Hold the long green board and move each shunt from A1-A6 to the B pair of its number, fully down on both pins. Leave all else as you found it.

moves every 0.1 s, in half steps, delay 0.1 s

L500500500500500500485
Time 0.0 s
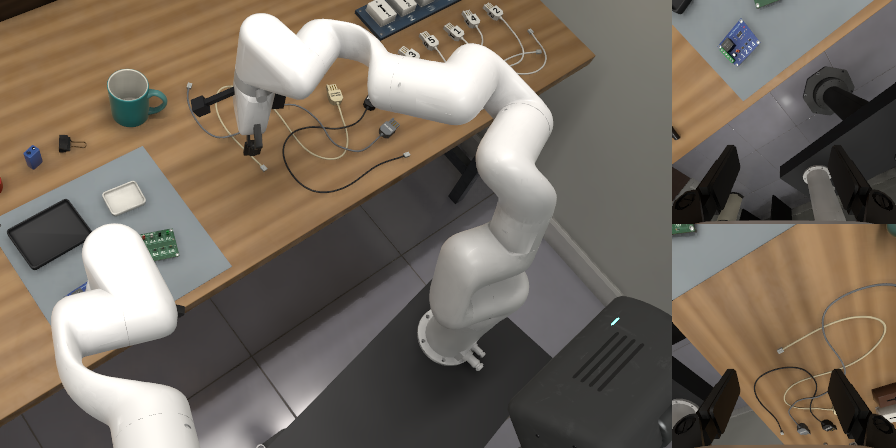C561 R521794451499600500480500598089e612713398 L478782347500600500600500502089e511706246

R496502493500500503500 L499502507503504497500
R490502485499500507500 L495506520508512494500
R482504472496498513500 L491512533515520490500
R478506465495498517500 L487514543521526487500
R473510458495498520500 L487516549522528485500
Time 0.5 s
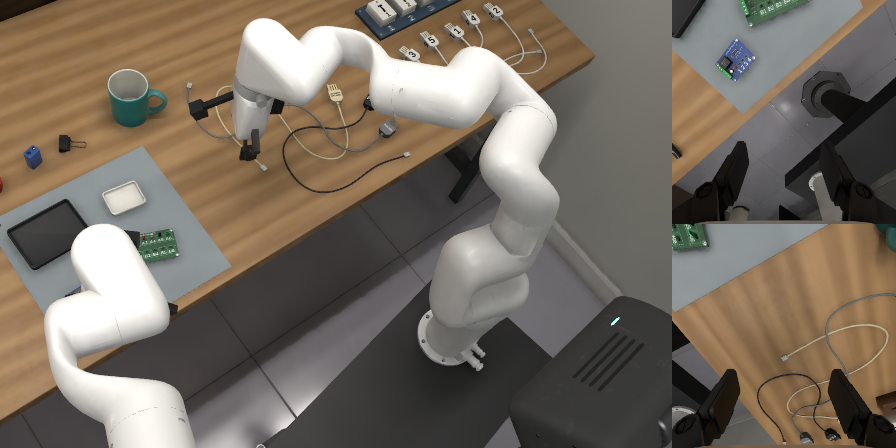C561 R518795447493600499479500598089e613712396 L476783351505600507600495492074e511706248

R470508456496496521500 L488518551524530484500
R472508457494496521500 L489518550525530482500
R472510457494498521500 L486520550525530482500
R470510459494498521500 L486520550524530484500
R470510459496498521500 L489522550524530484500
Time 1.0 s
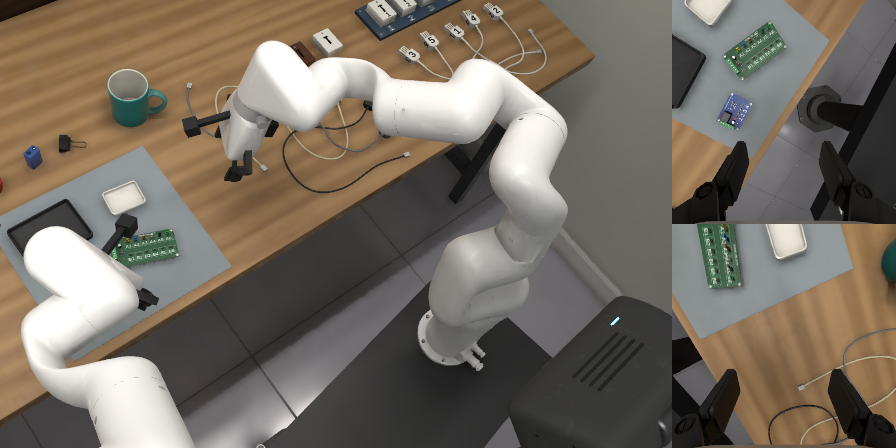C561 R511797436476597493477501597089e615710391 L473788364523595522592486465074e510706257

R472512460495498520500 L487522549524528484500
R473510456494498521500 L487522546525528482500
R472510457495498523500 L487524546525530482500
R473514458495498523460 L487526546523530481500
R472514457495496520460 L489526547522530482500
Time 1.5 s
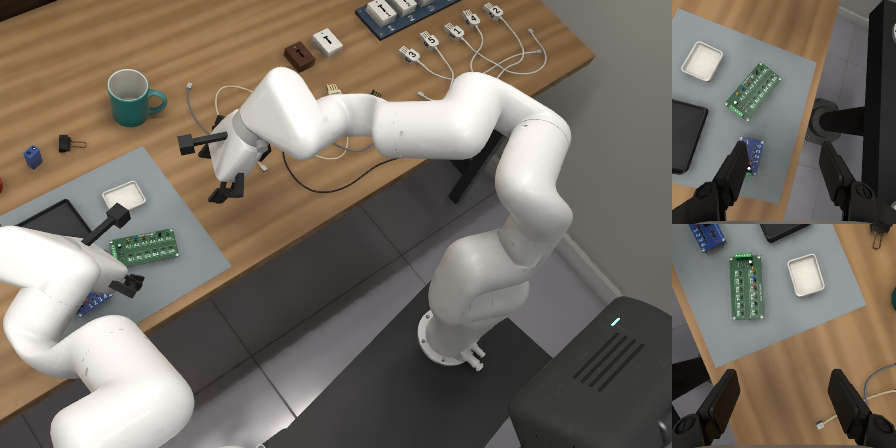C561 R504800425459590488475501597089e616709387 L470793376543585532578483439074e509710275

R472512460495498520460 L490528546522530482500
R472514457495498520460 L490528543525530482500
R473516458494498521460 L490532540525530482500
R473518458495496523471 L489532539525530482500
R472518460495498523500 L491534538522530482500
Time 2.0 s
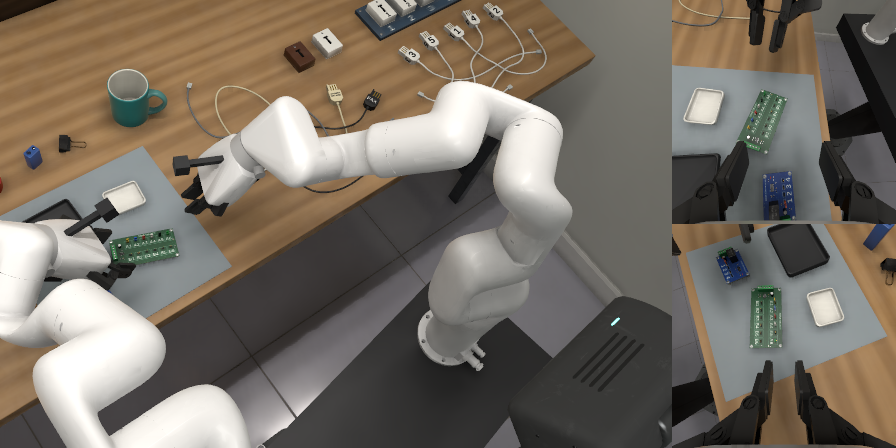C561 R497803415444581483472501596014e615709387 L467801387563571533556488418074e501720294

R473520461495498520500e494514544 L491536536522530482500
R475522463495498520500 L493536534523530481500
R479520470496498519500 L492534529519524482500
R484516474496498513500 L495526520514518488500
R491508489499500507500 L496512510508510494500
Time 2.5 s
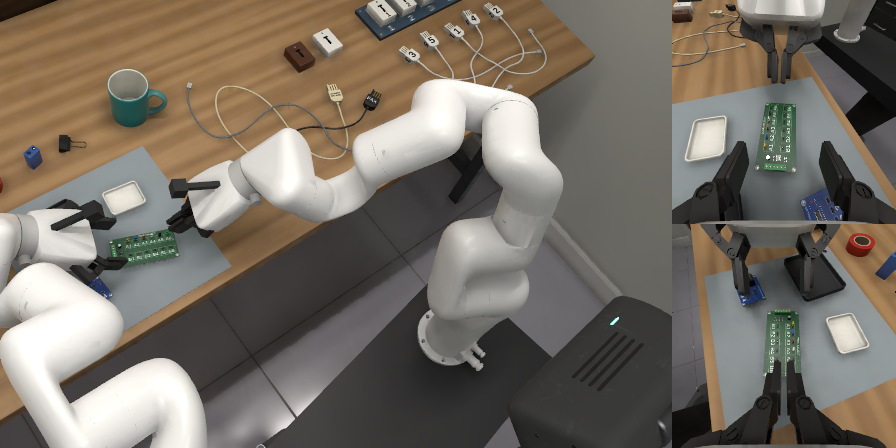C561 R491808405432570478470500595006e613713399 L465809395579555526533498406074e487738306

L499504504
L500502500501500499500
hold
hold
hold
hold
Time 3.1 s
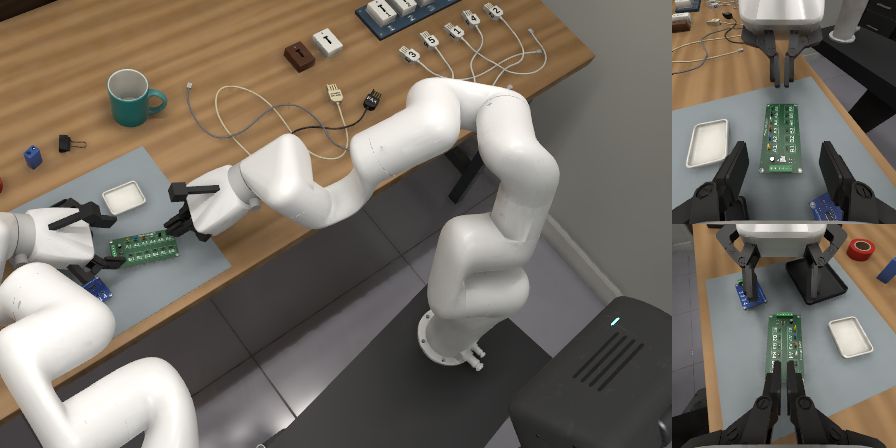C561 R490809404430568478470500595006e613715404 L465810396581553526530500405074e484742308

R487502499 L496510502
R472502498 L494520503
R456506494 L492528503
R450506497 L494526503
R446512496 L496528504
R445512498 L503538503
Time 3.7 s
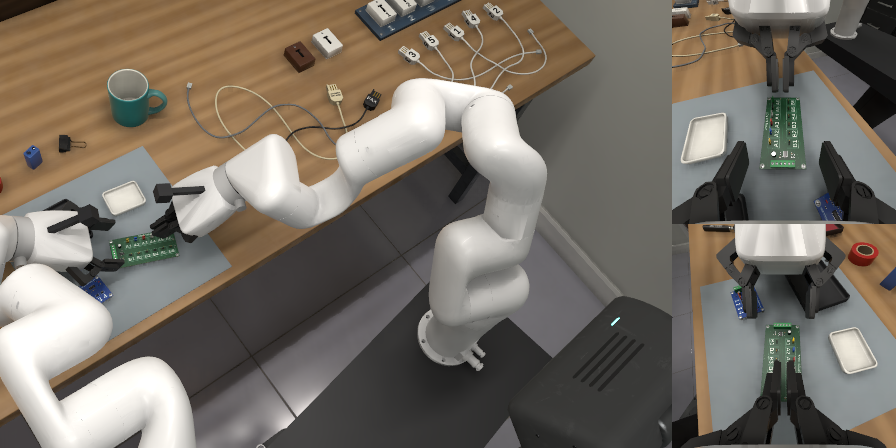C561 R483810403431568477469500595006e607718405 L464814396581553526530500405074e482745309

R446516493 L506532503
R446514496 L506524503e505512510
R459514497 L500514500
R472508498 L501508499
L501504499
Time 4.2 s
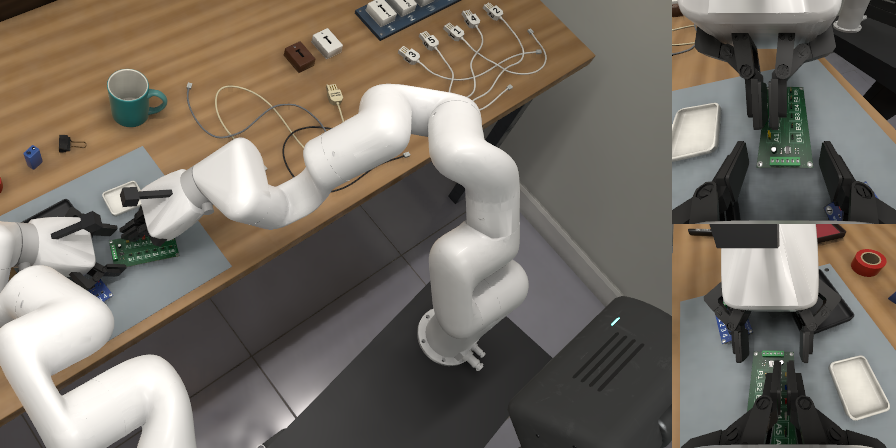C561 R470814403431568478469500595006e596724405 L464821397581553526530500405074e482749311

R496500499
hold
hold
R500500500
hold
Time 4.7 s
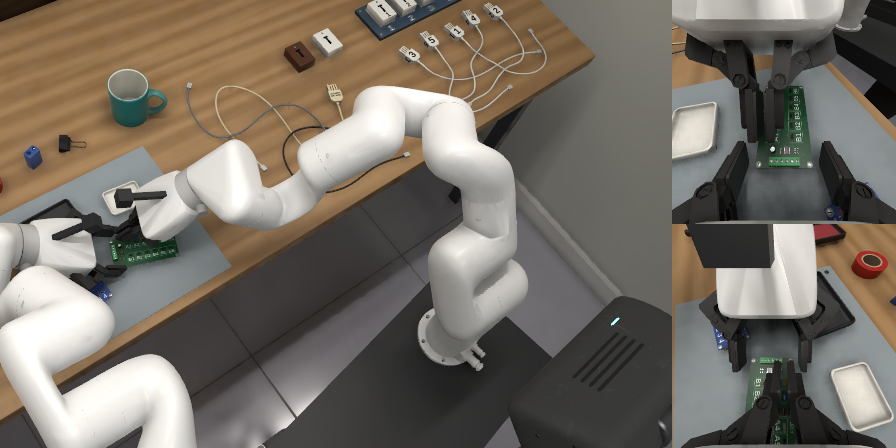C561 R468814402430568478470500595006e594724405 L465822397581553526530500405074e482748311

hold
L500500500500502500474
hold
hold
hold
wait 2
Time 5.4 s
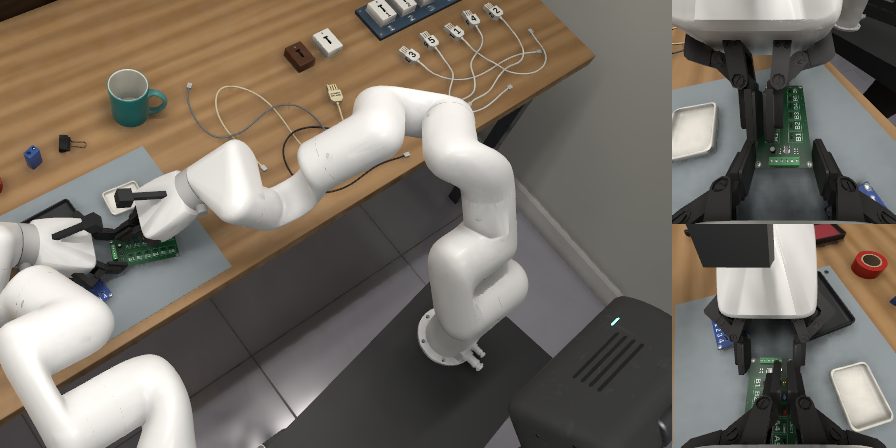C561 R468814402430568478470500595006e594725405 L465822397581553525529500404059e482749311

L500502500
L501506499
L500508497
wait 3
R500510500
R501518501500502500500
R501524501
R499520501
R500514500
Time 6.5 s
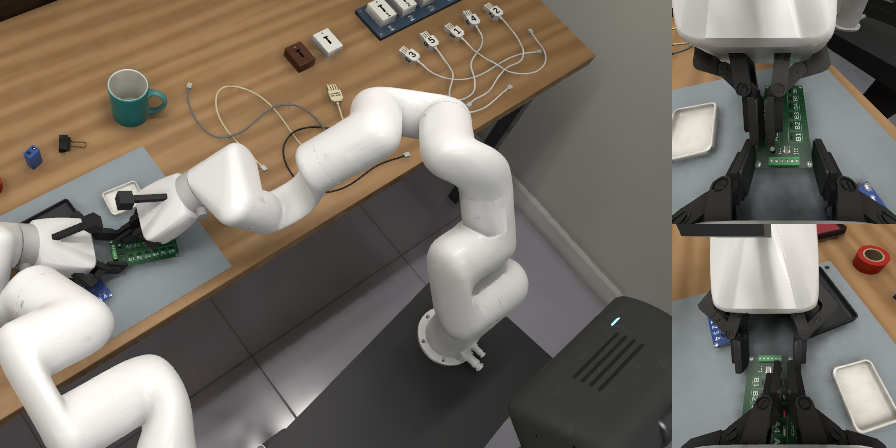C561 R469817402430568479470500596006e593726407 L465822397581553525529500404059e482749311

hold
hold
hold
R500502500500500500494
hold
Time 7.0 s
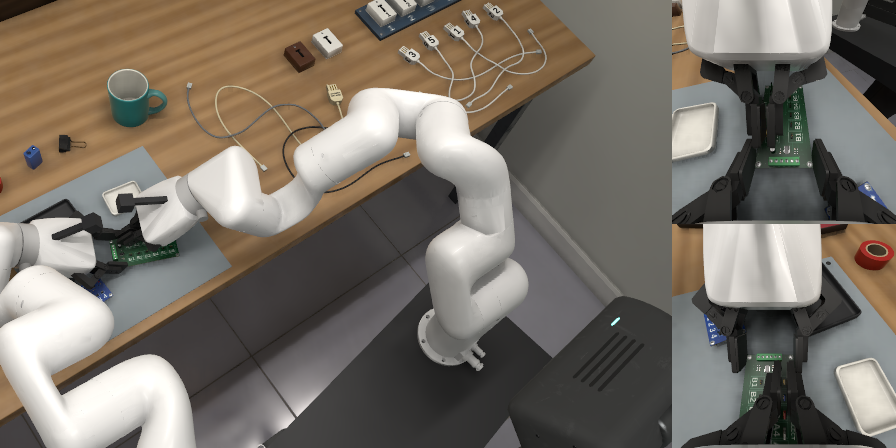C561 R469819402430568479471500596006e593727408 L465822397581553525529500404059e482749311

hold
hold
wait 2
R500494500
R500488500
R500482500
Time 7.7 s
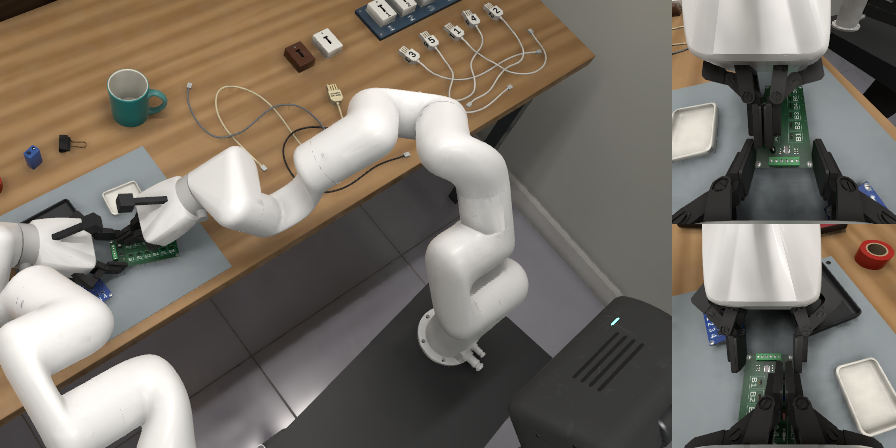C561 R469819403430568479471500596002e593727408 L465822397581553525529500404059e482749311

R500480497
R505486489
R509498476
R509502473
R508504474
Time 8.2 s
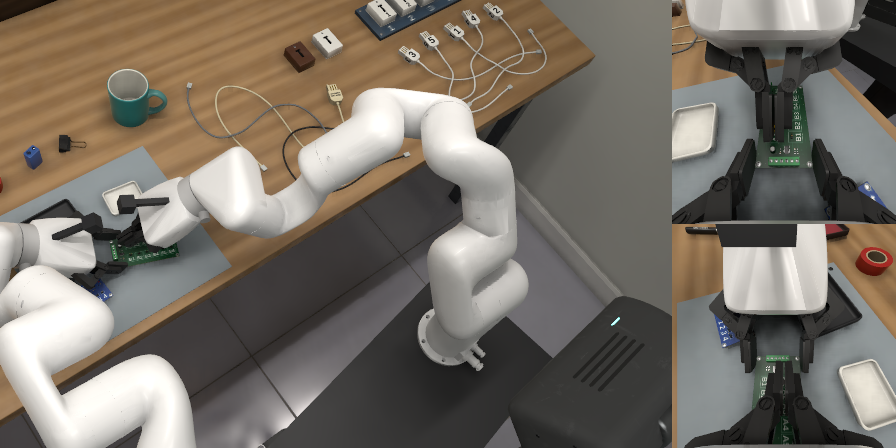C561 R470815399430568479471500596002e594725406 L465822397581553525529500404059e482749311

R506508481
R501508490
R501510496
R500506497
R501506501
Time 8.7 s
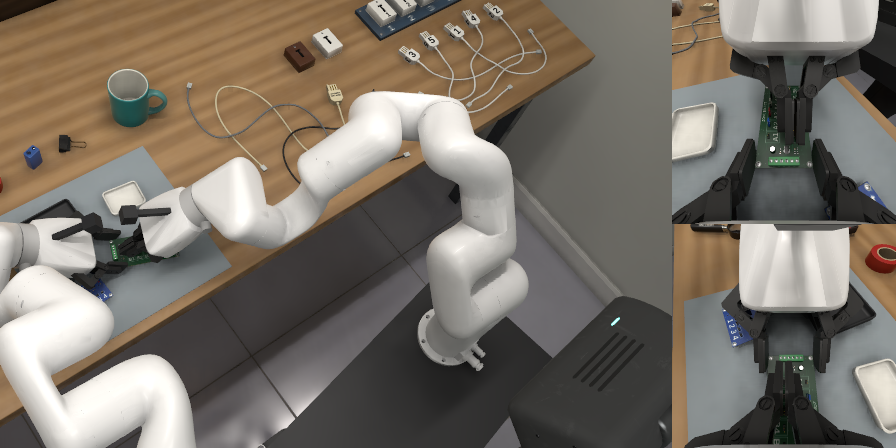C561 R471817396430568479471500596002e594726407 L465822397581553525529500404059e482749311

R501510501
R501510501
R503510500
hold
hold
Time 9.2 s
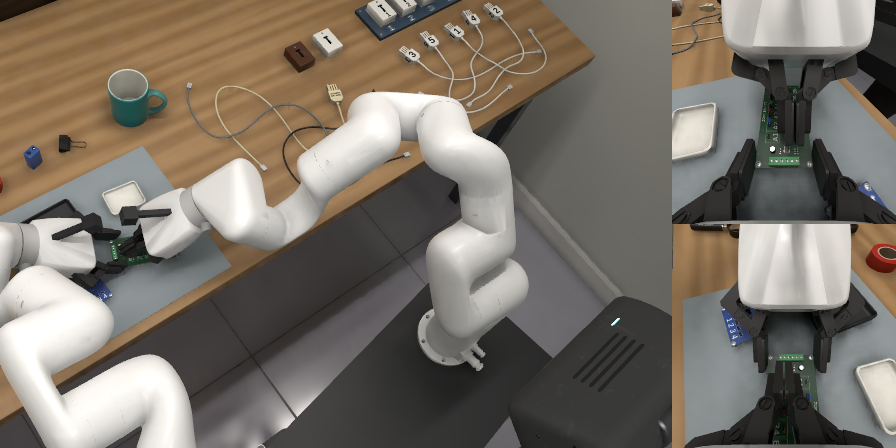C561 R471818396430568479471499596002e594727408 L465822397581553525529500404059e482749311

R503512500
R503516500
R503520500
R503524500
hold
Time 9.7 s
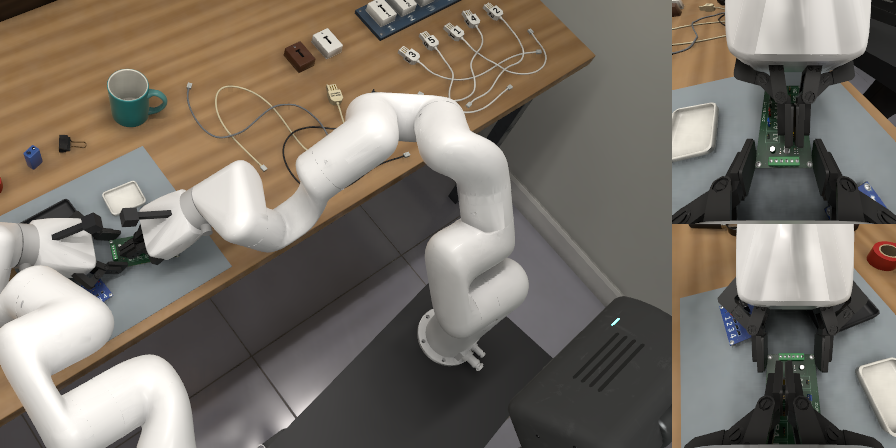C561 R471819396429568479471499596002e593728410 L465822397581553525529500404059e482749311

hold
R500500500500500500500
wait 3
R500500500500500500510
hold
hold
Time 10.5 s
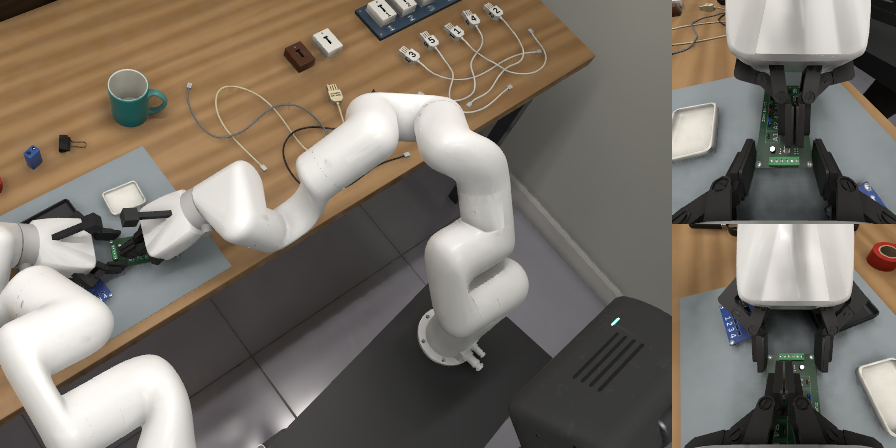C561 R471819396429567479470499596013e594728410 L465822397581553525529500404059e482749311

R499490501499500499500
R499476501
R500470511500500497492
R506478520
R507490534
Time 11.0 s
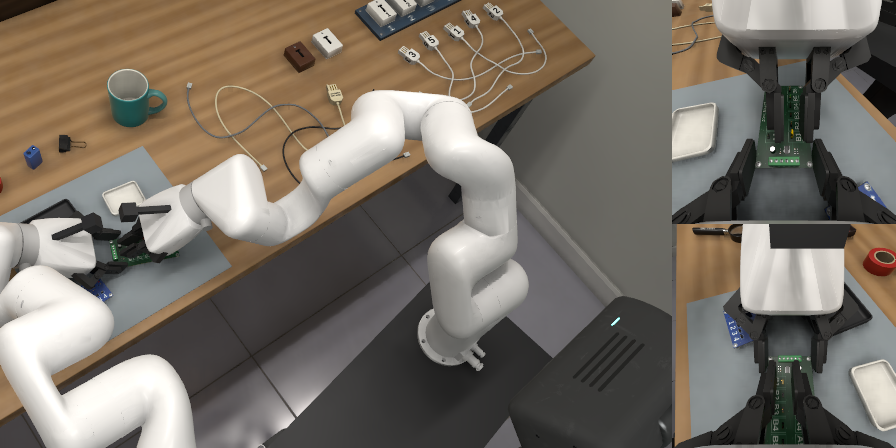C561 R471815397430569478470500596013e595725406 L465822397581553525529500404059e482749311

R507498537500500497500
R505510527
R502514516
R502524504
R500522503
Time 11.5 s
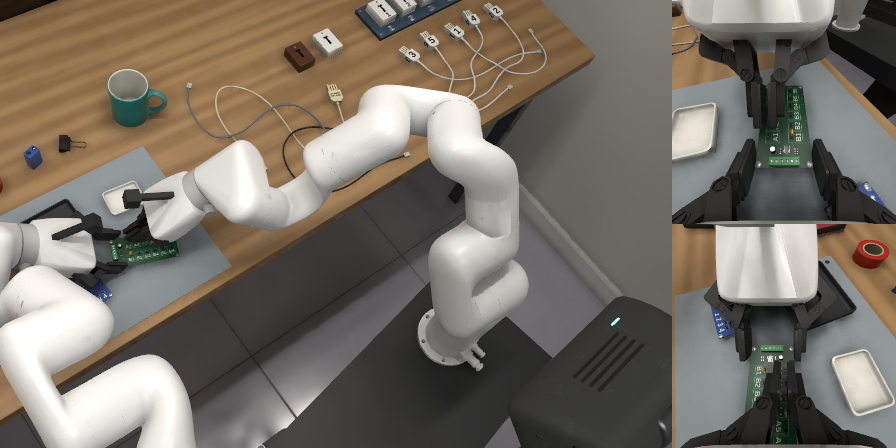C561 R472816403431570478470500596006e596724406 L465822397581553525529500404059e482749311

R499514499
hold
hold
hold
R500500500500500500494
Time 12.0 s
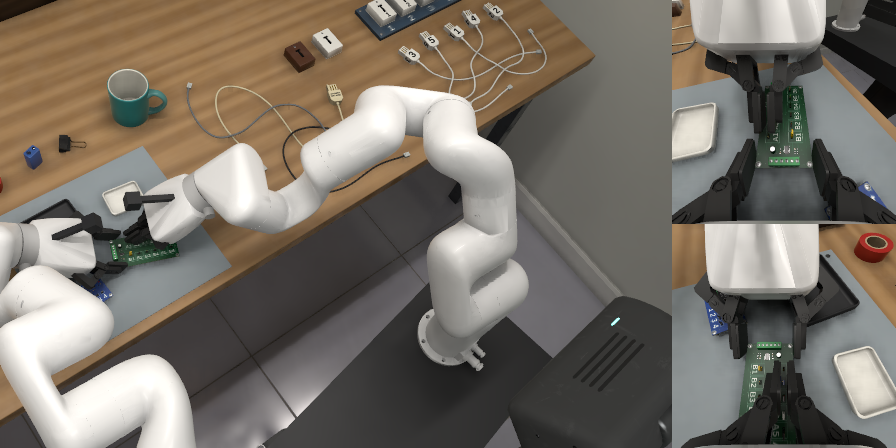C561 R472819404431569478471500596006e595726408 L465822397581553525529500404059e482749311

hold
hold
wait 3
R500494500
R500488500
R500482500
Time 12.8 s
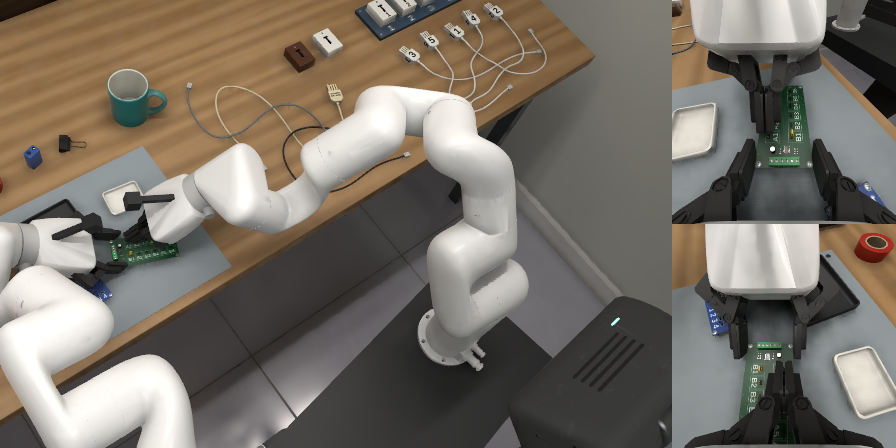C561 R472819404431569478471501596002e595725408 L465822397581553525529500404059e482749311

R500480497
R504488487
R509500476
R509502470
R509504473
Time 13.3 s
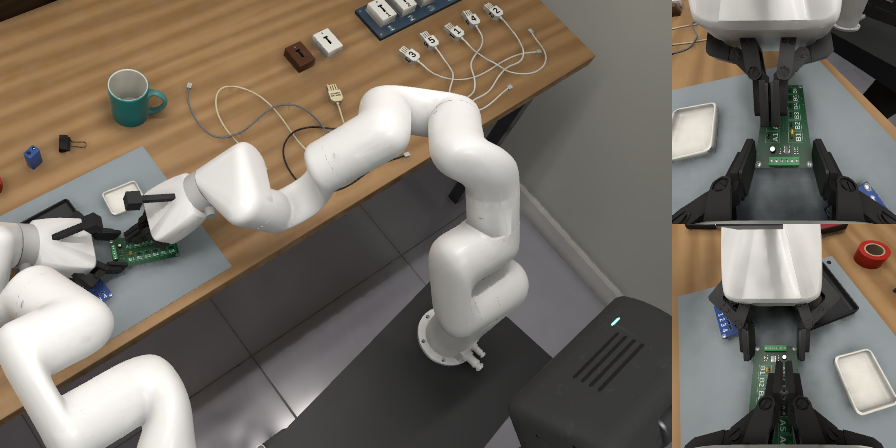C561 R473815401431569478471500596002e597723406 L465822397581553525529500404059e482749311

R505506483
R504510490
R501510499
R501508499
R500506500
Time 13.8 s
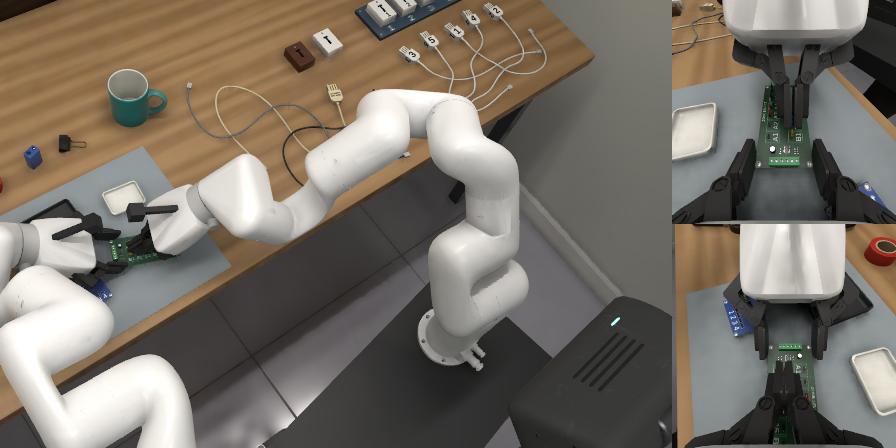C561 R474817397431569478470500596002e597724407 L465822397581553525529500404059e482749311

R501508499
R501508499
R501510499
hold
hold
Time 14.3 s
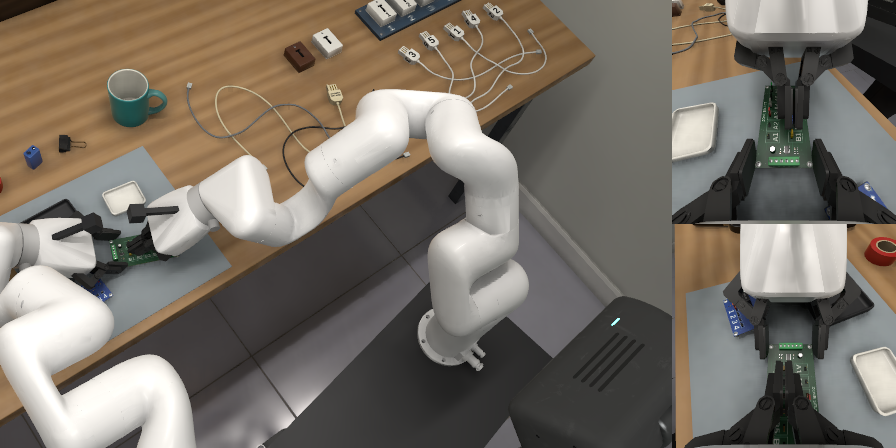C561 R474817397431569479471500596002e597725408 L465822397581553525529500404059e482749311

R500506500
R499504499
hold
R499506499
R500508500
R501508499
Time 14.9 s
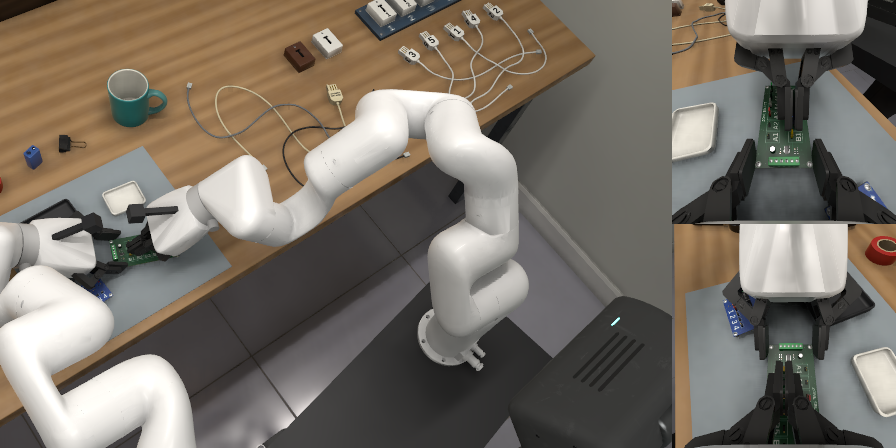C561 R474818397431569479471500596002e596725408 L465822397581553525529500404059e482749311

R501508499
hold
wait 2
R501508499
R503512500
R503516500 L500506500
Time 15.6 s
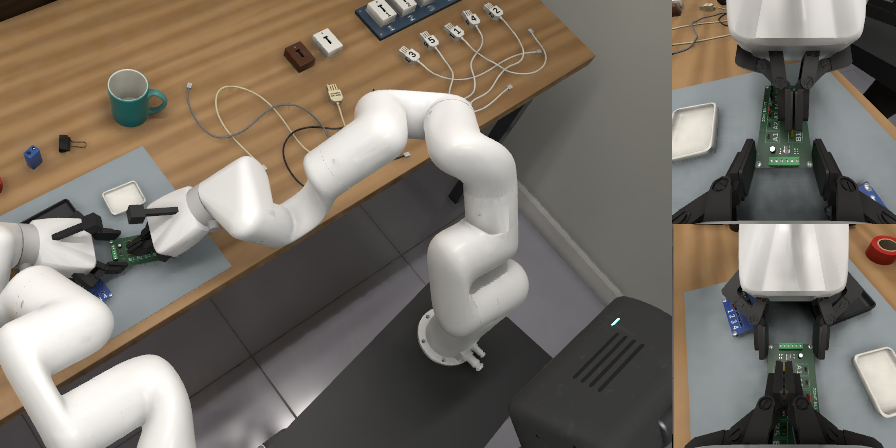C561 R474818397431569479471500596002e596725408 L465822397581553525529500404059e482749311

R504520498 L500502500
R504518498
hold
hold
R500500500500500500500
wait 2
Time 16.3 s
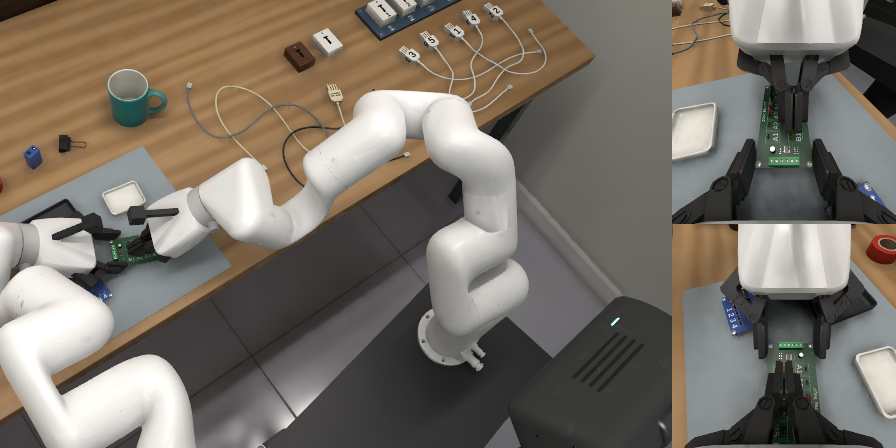C561 R474819397430569479471500596002e596726410 L465822397581553525529500404059e482749311

hold
R500500500500500500510 L500502500500498500510
L500502500500498500509
R500500500500500500504 L500500500500500500500
hold
L500500500
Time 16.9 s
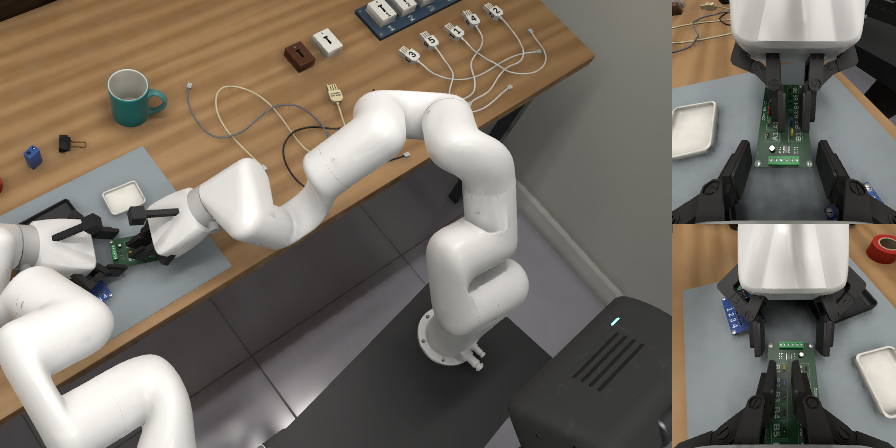C561 R474819397431569479471500596013e596726410 L465822397581553525530500405068e482749311

hold
R499496501 L503500500
R500484500500500497500 L506496503
R500474506 L511496505
R502470513500500500500 L520496508
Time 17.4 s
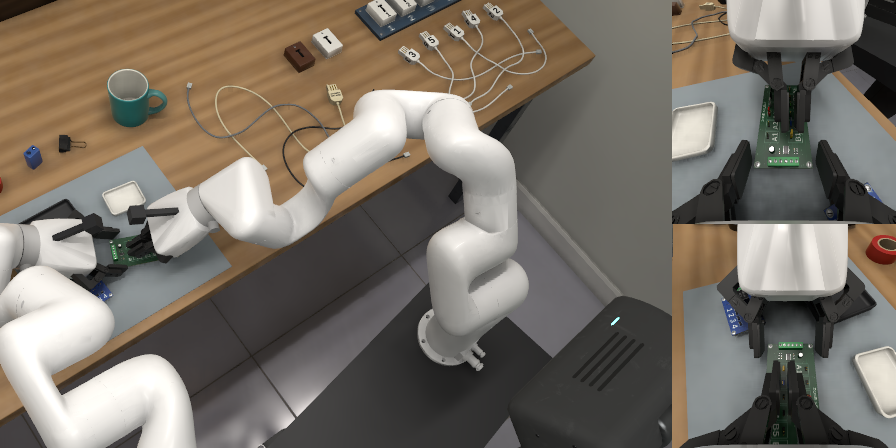C561 R474818397431569479471500596007e596725408 L465822397581553525530500405068e482748311

R507486528499500501500 L526500508
R510494536 L530500509
R507504531 L523500508
R505512521 L516500507
R503520511 L506502503
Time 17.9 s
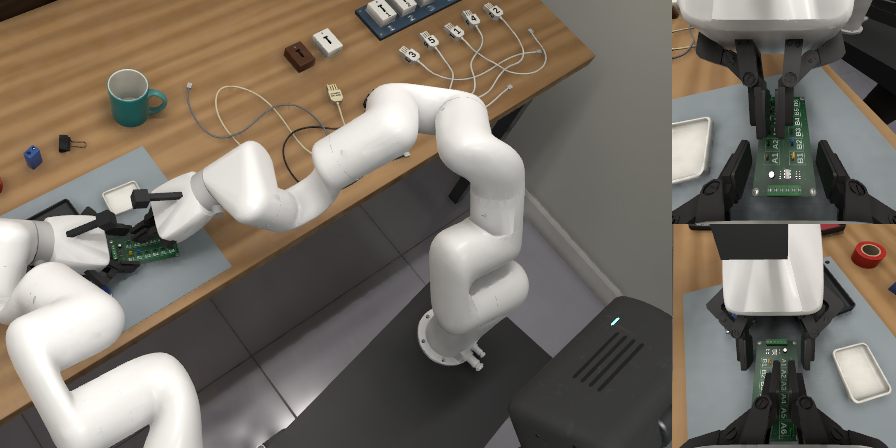C561 R475815404431569478470500596007e600723408 L471822399581553525529500404068e486746311

R500522503
R499518499500500503500
R500512500
R501506501500500500500
hold
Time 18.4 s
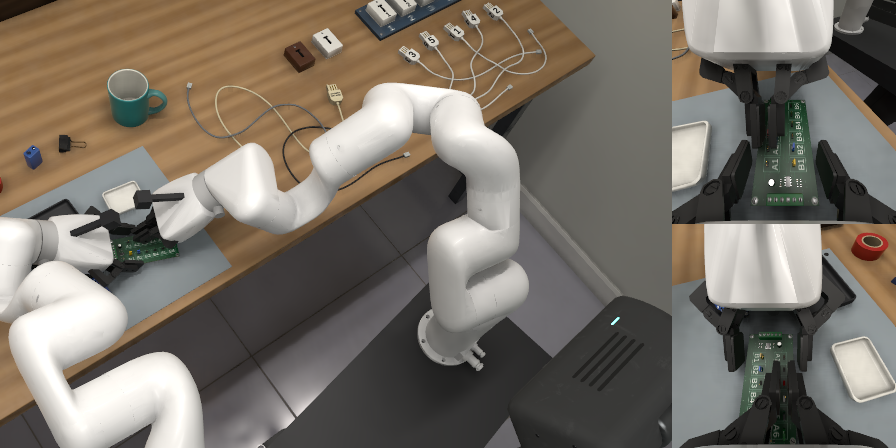C561 R476819405430568479471500596007e599727413 L472822399581553525530500404068e486746311

L500500500500500500480
hold
hold
hold
hold
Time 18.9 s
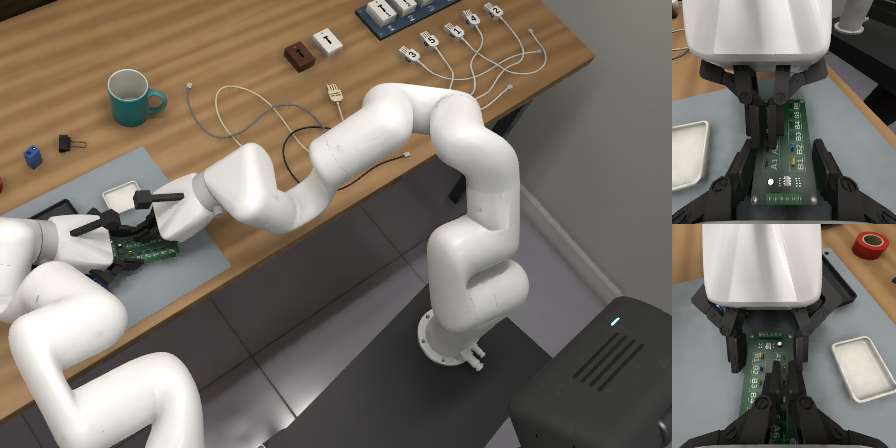C561 R476819405430568478470500595007e599726412 L472822399581553525530500404059e486746311

hold
L501504499
L501516496
L501524493
hold
L501524493
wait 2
R501500501
R500500503
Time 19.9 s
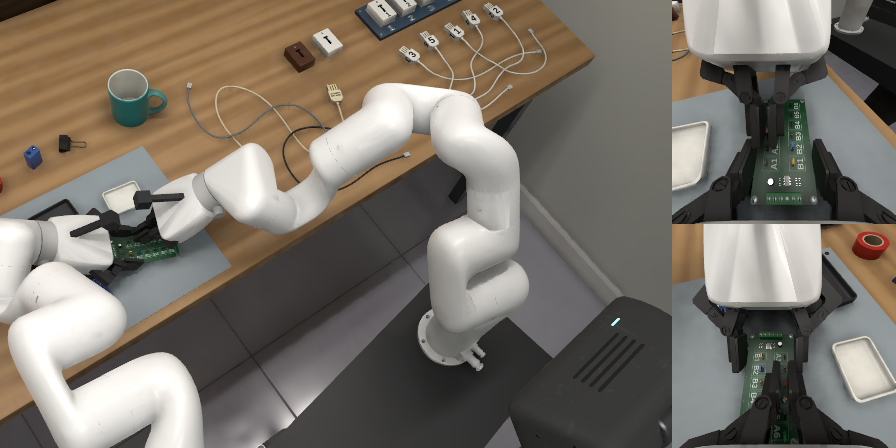C561 R476819405430568478470500595007e599726412 L472822399581553526530501404059e485746311

hold
hold
R500500500
R500500500500500500493
hold
hold
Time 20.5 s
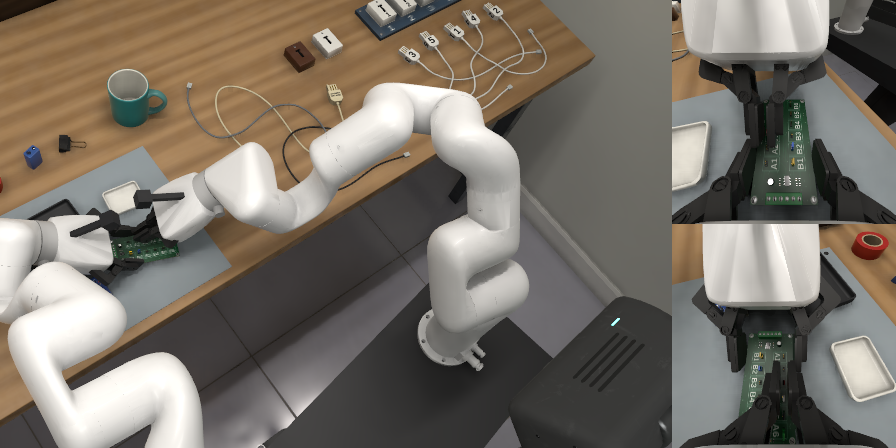C561 R476819405430568478470500595006e599726412 L472822399581552526530501404059e485746311

hold
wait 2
R500494500
R500488500
R500482500
R500480497
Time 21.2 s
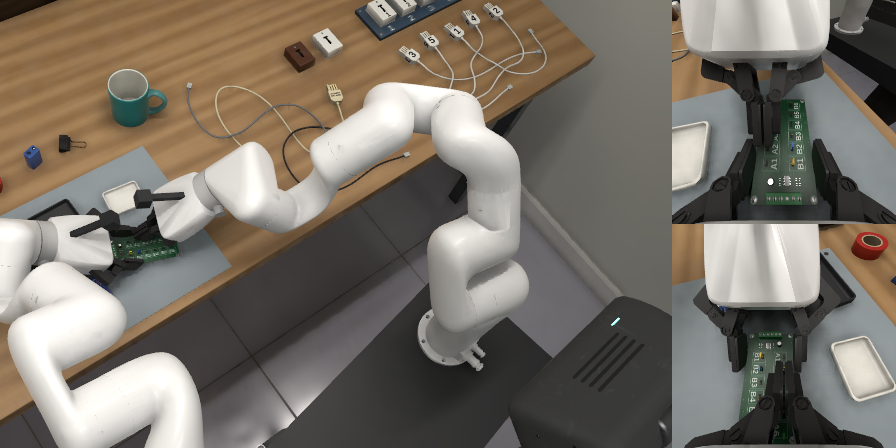C561 R476818405430568478470500595002e599726412 L472822399581552526529501404059e485746311

R505488489
R509498476
R508500471
R508506474
R505508483
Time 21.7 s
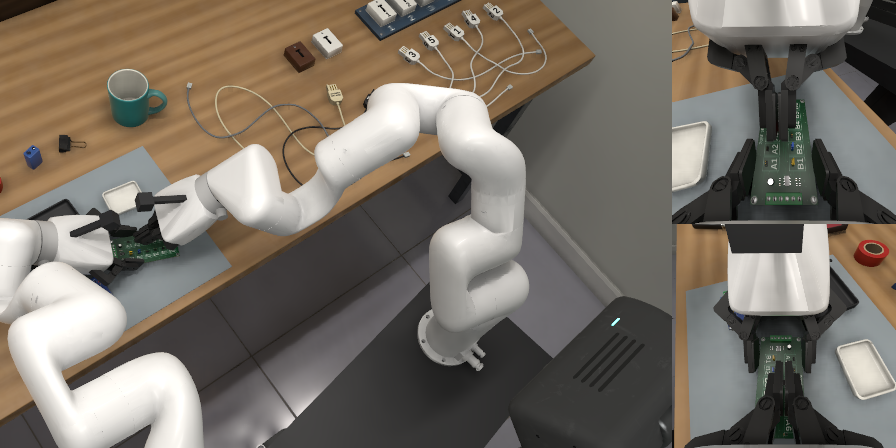C561 R477815400430568478470500595002e600724410 L472822399581552526529501404059e485746311

R504510493
R501508496
R501508499
R500506500
R500508500
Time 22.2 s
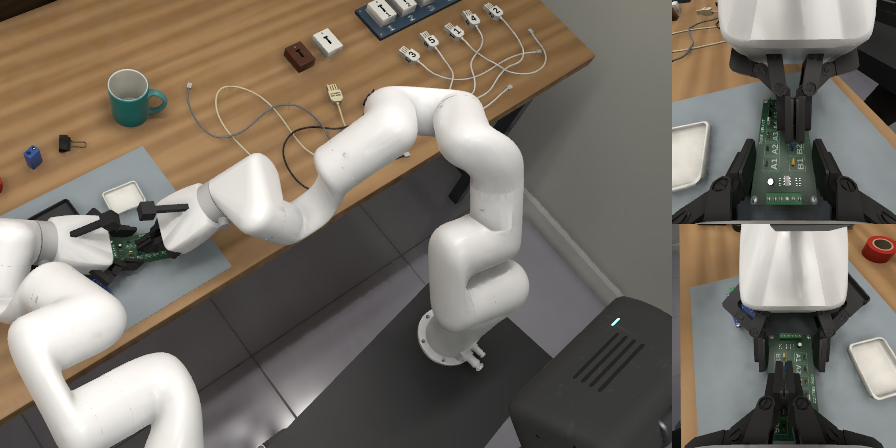C561 R478817399430568478470500595002e600725411 L472822399581552526529501404059e485746311

R500508500
R503510500
R503510500
hold
hold
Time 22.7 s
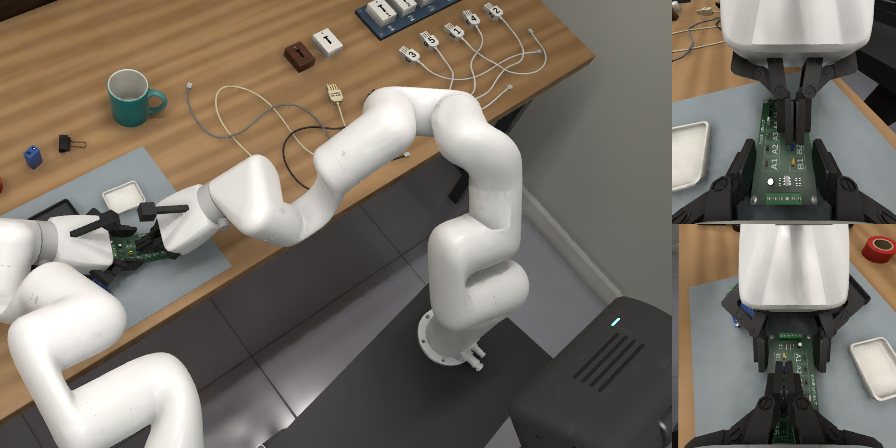C561 R478818398430568478470500595002e600726413 L472822399581552525529501404059e485746311

hold
R503510500
R501512501
R503516500
R503520500
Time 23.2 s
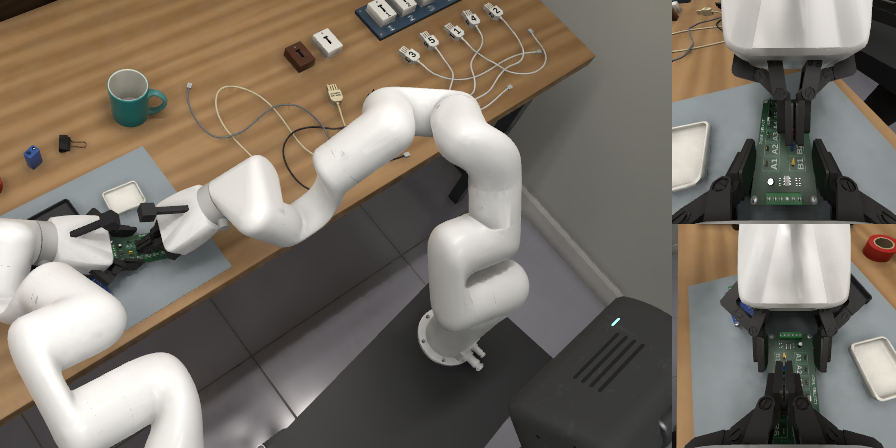C561 R478818398430568478470500595002e600726413 L472822399581552526529501404059e485746311

hold
hold
R500500500500500500500
hold
hold
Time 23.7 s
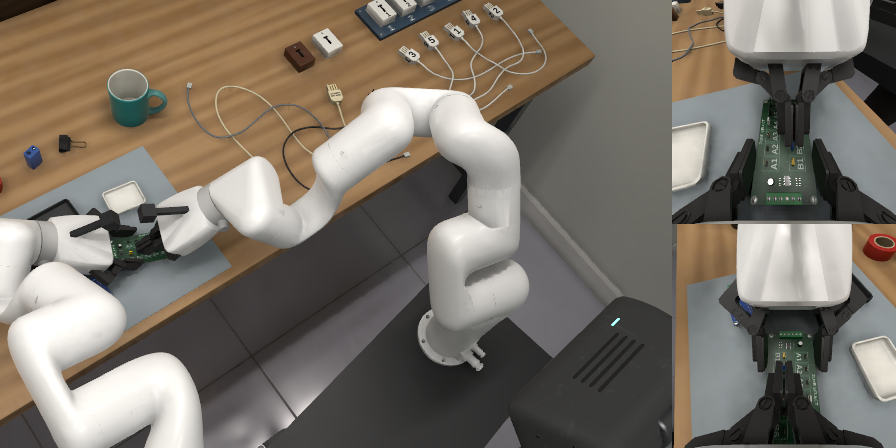C561 R478819398429568478470500596002e600727414 L472822399581552526529501404059e485746311

hold
R500500500500500500510
hold
R500500500500500500504
R499490501499500499500
R499478501
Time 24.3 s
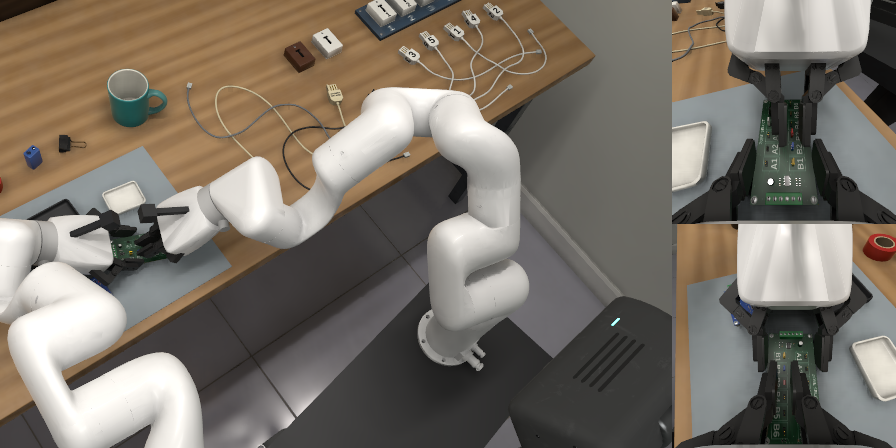C561 R478819398430568478470500595008e600727414 L472822399581552526529501404059e485746311

R500472511501500499500
R506480520
R507490534500500497500
R507498537500500497500
R504508528
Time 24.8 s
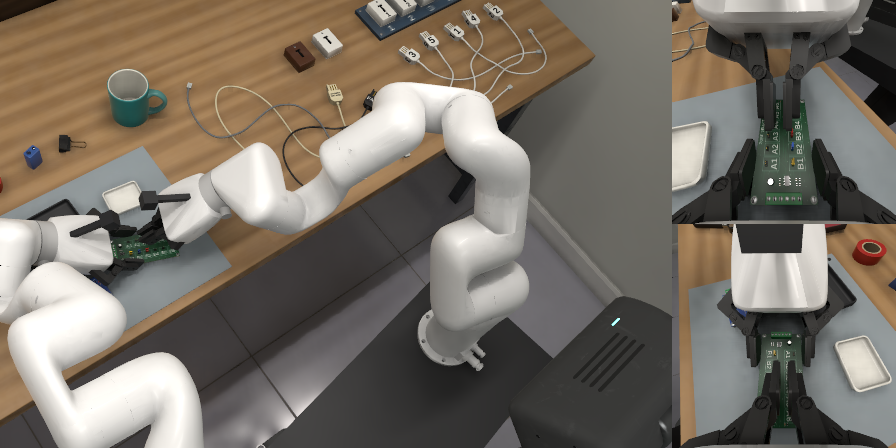C561 R479814403431569479471500596007e602722409 L472822399581552526529501404059e485746311

R503516514
R502524507
R500524503
R499516499
R499506499
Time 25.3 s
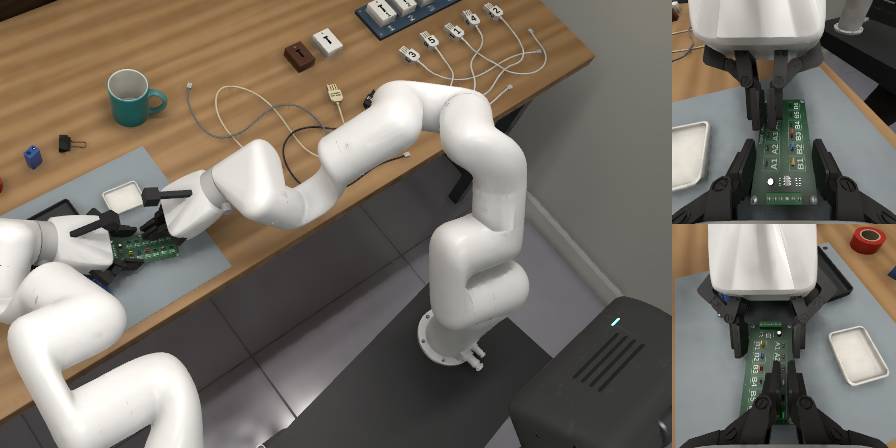C561 R479818406431569479470500595007e602724411 L472822399581552526529501404059e485746311

hold
R500500503500500500493
hold
hold
R500500500
